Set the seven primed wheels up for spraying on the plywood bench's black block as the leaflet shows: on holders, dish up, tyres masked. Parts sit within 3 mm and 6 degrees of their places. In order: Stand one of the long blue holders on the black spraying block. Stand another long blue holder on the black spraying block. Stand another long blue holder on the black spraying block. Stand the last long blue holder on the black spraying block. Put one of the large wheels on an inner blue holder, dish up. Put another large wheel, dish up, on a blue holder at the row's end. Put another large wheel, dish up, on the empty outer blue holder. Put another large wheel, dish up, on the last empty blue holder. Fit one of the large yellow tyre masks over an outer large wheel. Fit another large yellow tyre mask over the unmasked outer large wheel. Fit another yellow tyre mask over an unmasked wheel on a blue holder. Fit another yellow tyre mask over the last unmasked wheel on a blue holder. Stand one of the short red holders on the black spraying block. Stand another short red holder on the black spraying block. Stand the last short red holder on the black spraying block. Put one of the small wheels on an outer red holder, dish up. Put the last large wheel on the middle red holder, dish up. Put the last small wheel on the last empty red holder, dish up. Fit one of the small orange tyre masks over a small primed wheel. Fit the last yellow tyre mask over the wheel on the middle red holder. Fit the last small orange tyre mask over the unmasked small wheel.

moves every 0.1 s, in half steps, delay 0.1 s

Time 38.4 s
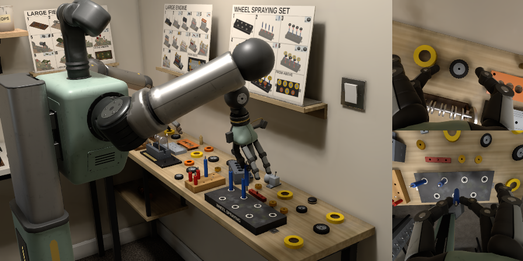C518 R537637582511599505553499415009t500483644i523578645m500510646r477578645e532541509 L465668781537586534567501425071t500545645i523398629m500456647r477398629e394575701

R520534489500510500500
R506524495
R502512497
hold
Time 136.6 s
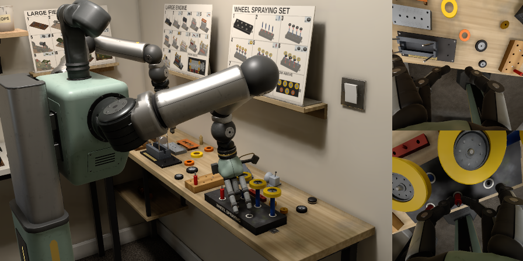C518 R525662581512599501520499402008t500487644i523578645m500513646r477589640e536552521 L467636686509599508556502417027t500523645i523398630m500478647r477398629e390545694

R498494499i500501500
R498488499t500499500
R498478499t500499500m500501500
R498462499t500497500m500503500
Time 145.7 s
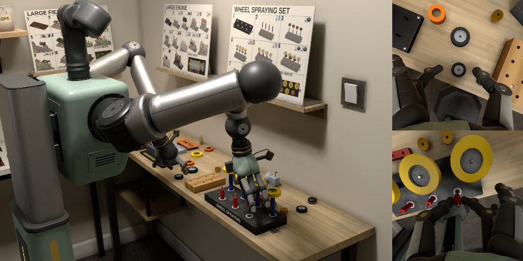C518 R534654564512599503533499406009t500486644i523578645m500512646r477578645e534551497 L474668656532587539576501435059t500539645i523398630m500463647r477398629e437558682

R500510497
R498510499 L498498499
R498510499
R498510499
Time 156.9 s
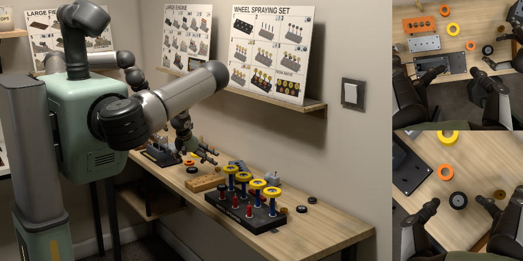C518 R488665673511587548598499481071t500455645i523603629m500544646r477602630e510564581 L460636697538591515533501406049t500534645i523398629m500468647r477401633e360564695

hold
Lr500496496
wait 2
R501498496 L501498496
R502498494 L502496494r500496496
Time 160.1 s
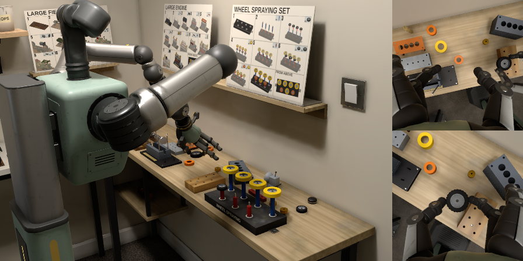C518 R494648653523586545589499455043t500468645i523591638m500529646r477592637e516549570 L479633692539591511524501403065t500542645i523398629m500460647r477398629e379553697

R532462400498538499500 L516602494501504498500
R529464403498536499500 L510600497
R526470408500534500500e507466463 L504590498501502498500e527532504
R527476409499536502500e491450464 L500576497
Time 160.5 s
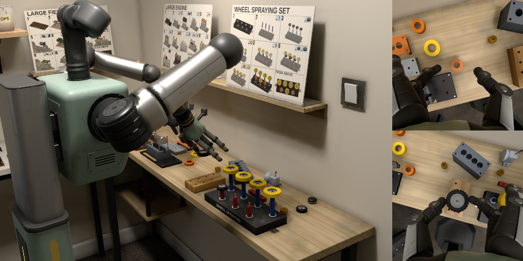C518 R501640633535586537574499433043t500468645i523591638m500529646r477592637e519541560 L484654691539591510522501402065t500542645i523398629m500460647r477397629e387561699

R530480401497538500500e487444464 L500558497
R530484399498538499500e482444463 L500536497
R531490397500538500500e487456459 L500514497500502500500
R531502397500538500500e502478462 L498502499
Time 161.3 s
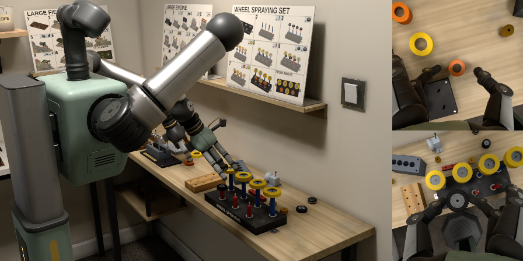C518 R514638594548587515532499405043t500468645i523591638m500529646r477592637e519528545 L484668691540591509520501402065t500542645i523398629m500460647r477397629e391566700

R503554478500510500500
R500536490
R499516494
Rt500504499r500499500
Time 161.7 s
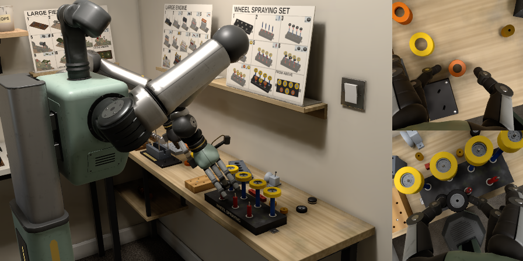C518 R516650587549587510521499402043t500468645i523591638m500529646r477592637e522537551 L484668691540591509520501402065t500542645i523398629m500460647r477397629e390566700

hold
hold
hold
hold
hold
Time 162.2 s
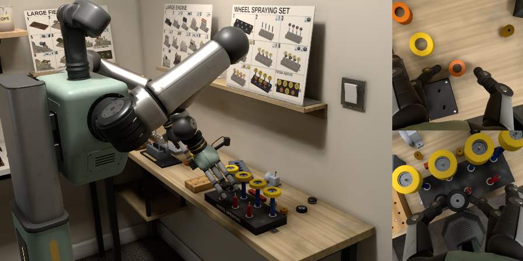C518 R516652586549587510521499402043t500469644i523591638m500529646r477591638e522537551 L484668691540591509520501402065t500542645i523398629m500460647r477397629e390566700

R518500481
R536502467
R539506466
R528506474
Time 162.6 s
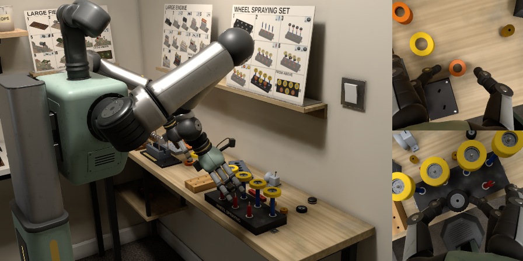C518 R520652583549587510521499402043t500469644i523591638m500529646r477591638e525538546 L484668691540591509520501402065t500542645i523398629m500460647r477397629e390566700

R513506485
R502508494
R498510499
R498512499
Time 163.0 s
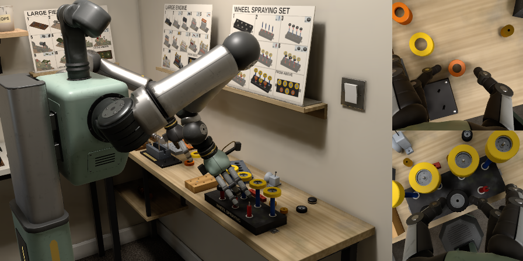C518 R524654580549587510521499402043t500469644i523591638m500529646r477591638e528539540 L484668691540591509520501402065t500542645i523398629m500460647r477397629e390566700

R498512499e498506513
R500512497e496504512
R500510497e500508507
R498510499e504514505
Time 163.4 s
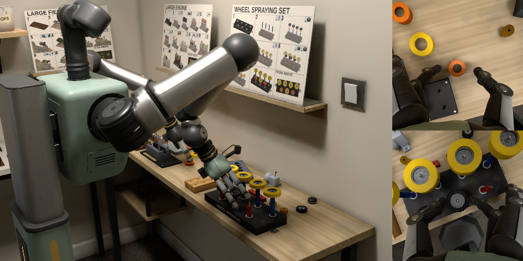C518 R524657580549586510521499402043t500469644i523591638m500529646r477591638e527541543 L484668691540591509520501402065t500542645i523398629m500460647r477397629e390566700

R498506499e503510502
R500502497500500500500e503506500
R500502497
hold
Rt500502500m500496500
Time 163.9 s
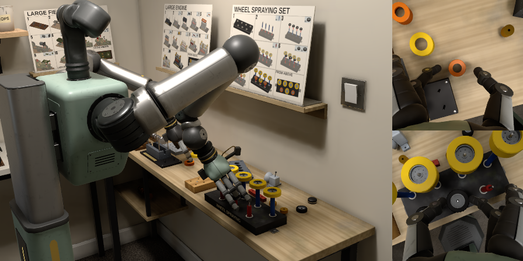C518 R524658580549586510521499402043t500469644i523591638m500530646r477591638e528542544 L484668691540591509520501402065t500542645i523398629m500460647r477397629e390566700

R500500497t500501500m500499500
R500498497t500499500m500501500
hold
Rt500499500m500501500
R498494496t500498500m500501500
R498486496t500496500m500503500
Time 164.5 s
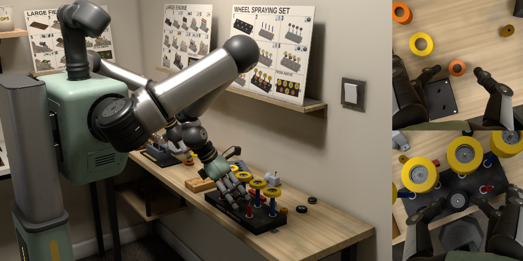C518 R524658580549586509521499402046t500468644i523591638m500531646r477591638e528542544 L484668691540591509520501402065t500542645i523398629m500460647r477397629e390566700

R498478499t500493500i500504498m500507500r500504498
R500470497t500493500i500508495r500507495
R502452494499500502500i500509494m500505500r500508494 L500498497
R504438488499500504500i500506495r500507495
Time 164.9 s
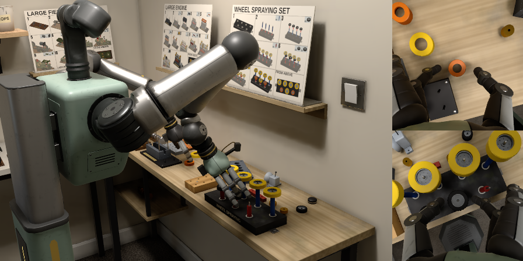C518 R524653580549586510521499402056t500463644i523595635m500536646r477595636e527539541 L484668691540591509520501402065t500542645i523398629m500460647r477397629e390566700

R521432478500500507500i500504496r500505496
R540440472499502509500i500504496r500503497
R566456473496502512500
R584472478496500512500i500502498r500501499e507512400
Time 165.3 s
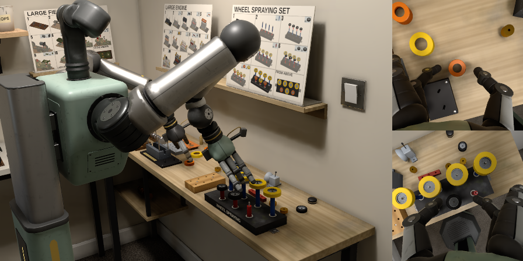C518 R528640577545589509520499402060t500460644i523599632m500538646r477601630e526531522 L484668691540591509520501402065t500542645i523398629m500460647r477397629e390566700

R587488488498500510500e507520431
R586496497499500509500e516536457
R584508506499500509500e522548479
R594518510498500506500i500505496e524546497
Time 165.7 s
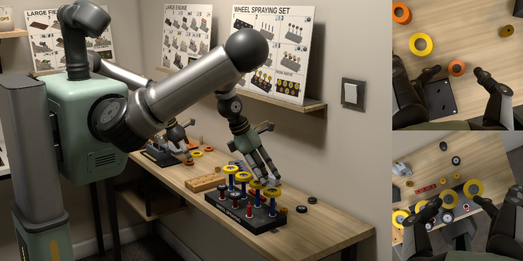C518 R547637574537592507521499402060t500460644i523598634m500538646r477602629e529536505 L484668691540591509520501402065t500542645i523398629m500460647r477397629e391566700

R591534513498500506500e528556512
R586546514498500506500i500503497e528558522
R574562513499500504500i500503497e528566527
R563572515500500503500i500503497e525566530
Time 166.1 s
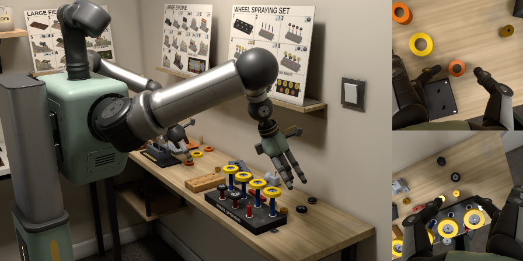C518 R566644577532595505521498402060t500460644i523600631m500538646r477602629e534547506 L484668691540591509520501402065t500542645i523398629m500460647r477397629e390566700

R544576511500500503500e522568525
R527572510e517562522
R512560504
R505544503i500504496
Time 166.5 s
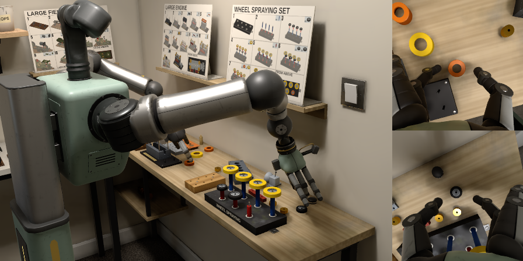C518 R577660580529596505520499402060t500460644i523600632m500538646r477602629e538561511 L484668691540591509520501402065t500542645i523398629m500460647r477397629e390566700

R502522501500500500500
hold
hold
hold
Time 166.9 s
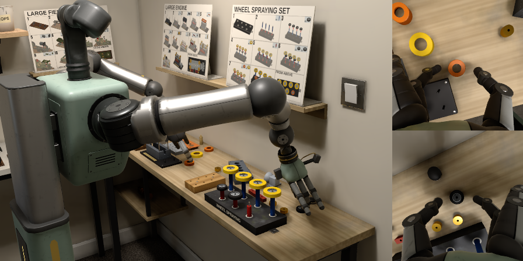C518 R578666580529596505520499402060t500460644i523600632m500538646r477602629e539564513 L484668691540591509520501402065t500542645i523398629m500460647r477397629e390566700

hold
hold
R497498500
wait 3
R498514499t500503500i500503498m500497500
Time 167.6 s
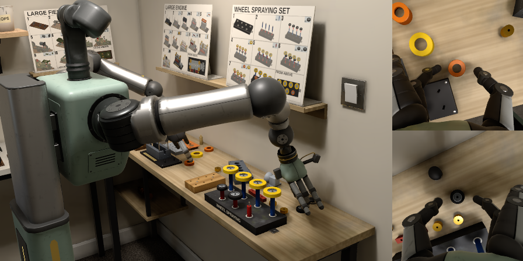C518 R578666581529596505520499402060t500460644i523600632m500538646r477602629e539564513 L484668691540591509520501402065t500542645i523398629m500460647r477397629e390566700

R499528502t500507500m500493500
R497530500t500510500m500490500
R498522499t500512500m500488500
R498514499t500511500m500488500
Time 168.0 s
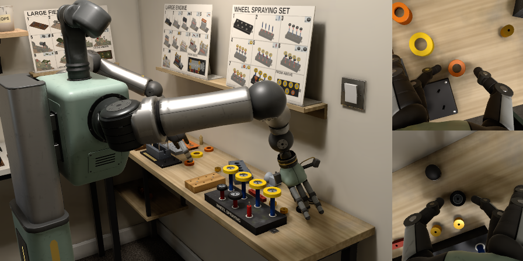C518 R578670581529596505520498402051t500465644i523602630m500533646r477602629e540567515 L484668691540591509520501402065t500542645i523398629m500460647r477397629e390566700

R498508499t500511500m500490500
Rt500503500i500498501m500496499r500498502
Rt500502500i500494505m500496499r500495504
Rt500504499i500494505m500494498r500494505
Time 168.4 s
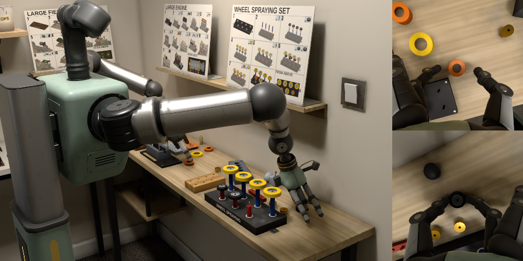C518 R578672581529596505520499402032t500474645i523602630m500524647r477602629e540568515 L484668691540591509520501402065t500542645i523398629m500460647r477397629e390566700

Rm500494499r500494505
Ri500495504r500494504
R498496496i500495504r500494504
R498484496
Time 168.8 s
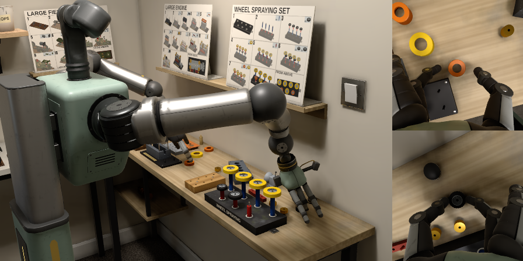C518 R578672581529596505521499402032t500474645i523596635m500523646r477596635e540568515 L484668691540591509520501402065t500542645i523398629m500460647r477397629e390566700

R497456498
R491430496
R476410493
R461402490
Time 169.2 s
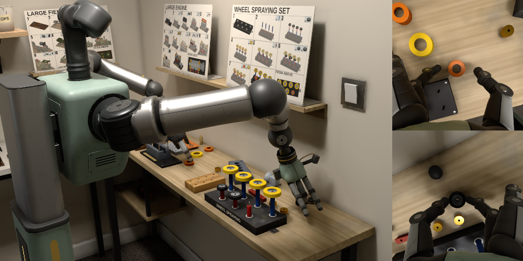C518 R577664581529596505520499402032t500474645i523592638m500523647r477591637e539564512 L484668691540591509520501402065t500542645i523398629m500460647r477397629e390566700

R443408487e486450475
R427420483e484452474
R413436480e485460477
R407452479e483456483
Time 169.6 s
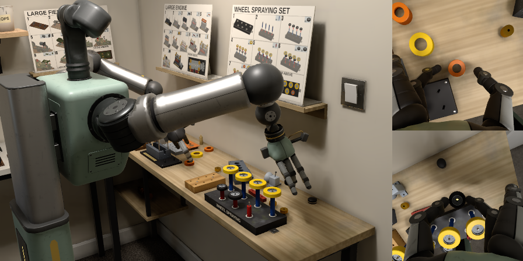C518 R566645578529595505521499402032t500474645i523592638m500523647r477591637e536553505 L484668691540591509520501402065t500542645i523398629m500460647r477397629e390566700

R405468479e483454490
R405482479e481454499
R405500479e487466505
R410520478e498486510
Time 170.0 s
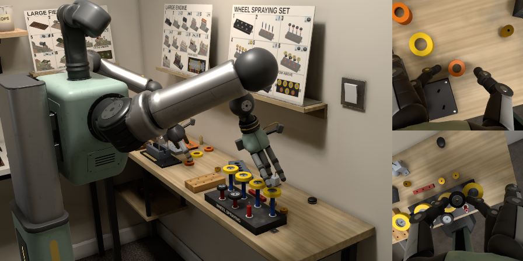C518 R546637574529595505521499402032t500474645i523592638m500523647r477591637e532544502 L484668691540591509520501402065t500542645i523398629m500460647r477397629e390566700

R431542483
R455556488
R477556494
R490544498502500501500
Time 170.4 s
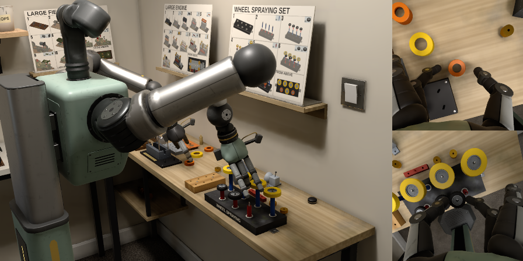C518 R531645570529596504520498402032t500474645i523592638m500523647r477591637e533544506 L484668691540591509520501402065t500542645i523398629m500460647r477397629e391566700

R495524497
hold
hold
hold
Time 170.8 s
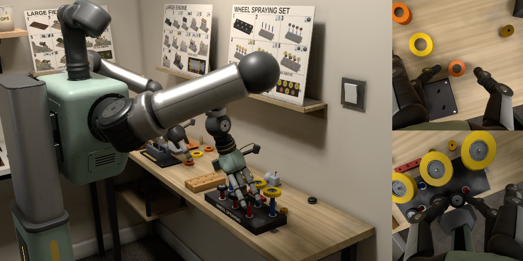C518 R530652570529596505520499402032t500474645i523592638m500523647r477591637e534548508 L484668691540591509520501402065t500542645i523398629m500460647r477397629e390566700

hold
hold
hold
R510500485
R518502474
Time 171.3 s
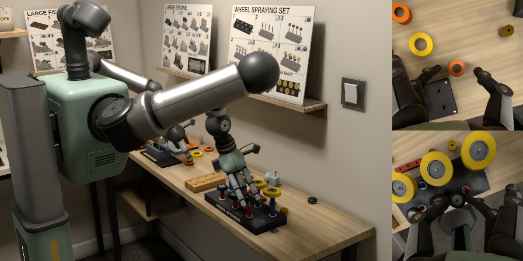C518 R530652570529596505520499402032t500474645i523592638m500523647r477591637e534548508 L484668691540591509520501402065t500542645i523398629m500460647r477397629e390566700

R518504471
R513506478
R506506487
R501506496
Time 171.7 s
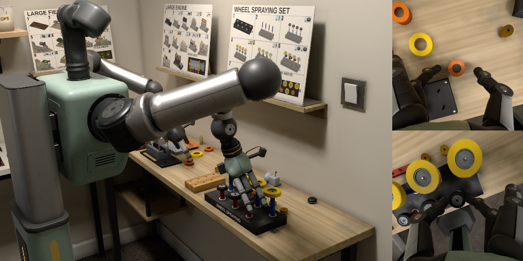C518 R534653564529596505520499402032t500474645i523592638m500523647r477591637e534550500 L484668691540591509520501402065t500542645i523398629m500460647r477397629e390566700

R498508499e500498510
R498512499
R498512499
R498512499
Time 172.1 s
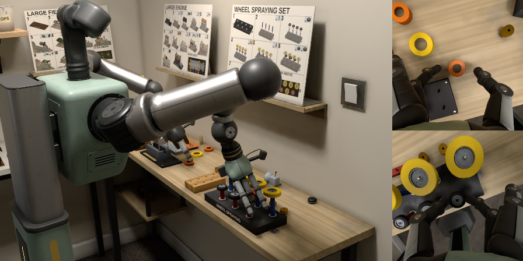C518 R534655564529596505520499402032t500474645i523592638m500523647r477591637e534551501 L484668691540591509520501402065t500542645i523398629m500460647r477397629e391566700

R498512499
R498510499
R498506499
hold
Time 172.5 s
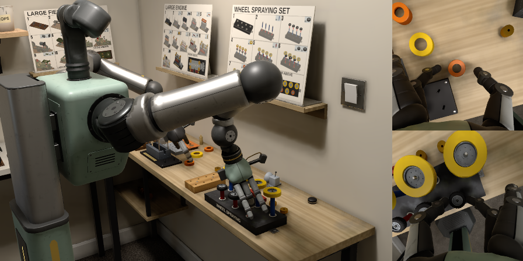C518 R534657565529596505520499402032t500474645i523592638m500523647r477591637e535552502 L484668691540591509520501402065t500542645i523398629m500460647r477397629e390566700

hold
L499514502t500498500m500502500
L498528503t500495500m500505500
L497528500t500491500m500509500
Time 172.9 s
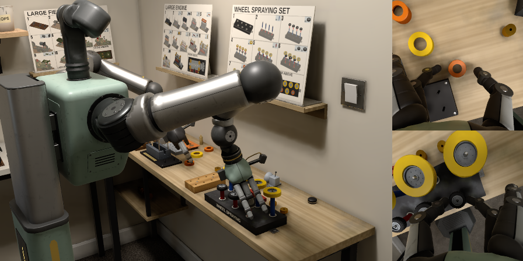C518 R534658564529596505520499402032t500474645i523592638m500523647r477591637e535552502 L484670691539591509520501402064t500542645i523398629m500460647r477397629e391567700

L500520500t500489500m500511500
L498514499t500488500m500512500
L500508497m500507500
Lt500496499i500502502m500505499r500503503
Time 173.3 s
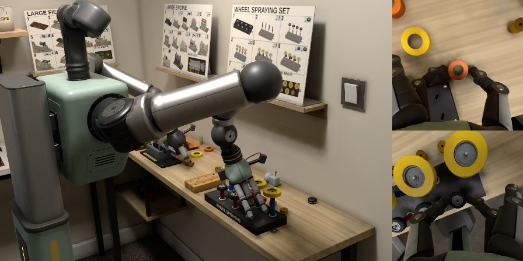C518 R534658565529596505520499402032t500474645i523592638m500523647r477591637e535552502 L484674691540591509520501402042t500532645i523398629m500472647r477397629e392569700

Lt500495499i500506505m500505499r500506505
Lr500506505
Li500505504r500505504
Rt500502500m500496499 Li500505504r500505504
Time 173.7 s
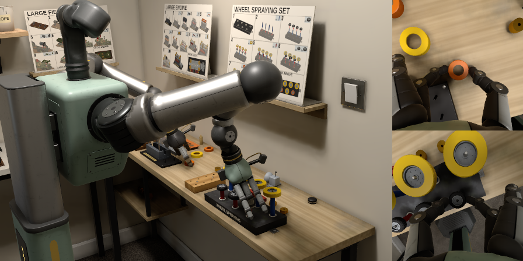C518 R534658564529596505520499402032t500474645i523592638m500523647r477591637e535552502 L484674691540591509520500402039t500531645i523403634m500474646r477403633e392569700

R500500497t500501500m500499500 L497496500i500505503r500505504
R500498497t500499500m500501500 L498488499
L504478488i500503502
R498496499t500499500m500501500 L507470473501498498500
R498492499t500499500m500501500 L515462444500496500500
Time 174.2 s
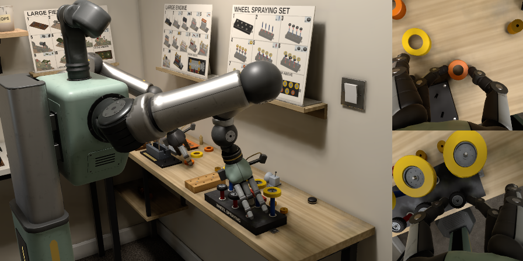C518 R534658564529596505520499402034t500473645i523592638m500525647r477591637e535552501 L484672691540591509520501402038t500530645i523408637m500474647r477407637e392568700

R498486499t500497500m500503500 L522456420
R500478497t500493500i500503497m500507500r500504498 L527454409502496501500
R500470497i500507495m500507500r500507495 L527454406e573462480
R500454497i500508493r500508494 L527456406500496500500e580462473
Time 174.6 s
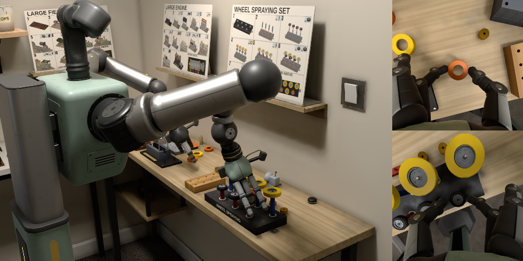C518 R534655564529596505520499402039t500471645i523592638m500528647r477592637e534551501 L489664676540591510523501403038t500530645i523409638m500474647r477407637e400564699

R503436495t500497500i500507494r500506495 L527456406500496500500e581462469
R512424489i500504497r500505496 L526458408e580464463
R524422483i500502498r500503497 L526458408500498500500
R538434473i500504496 L526460408499496502500
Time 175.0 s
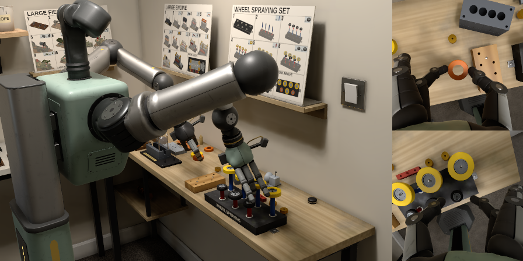C518 R535642563529596505520499402049t500466645i523598633m500533647r477601631e531545495 L495655656540591512525501403038t500530645i523409638m500474647r477408637e417555692

R543458467i500503497 L524464414499496502500
R533480474r500504497 L527464414500496500500
R519496487r500504496 L526464411
R507502493 L527466406500496500500e571464423
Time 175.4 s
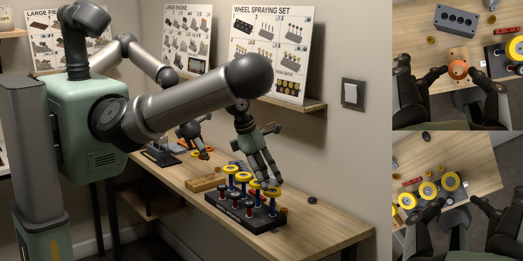C518 R544632558529596506521500402049t500466645i523602630m500533647r477599633e527545484 L501646637539591512528501404038t500530645i523409638m500474647r477408637e433548681

R501504498r500504496 L527470406e569470416
R498502499r500502498 L528476402500498500500
R497502500 L529486400500496500500
L527504406
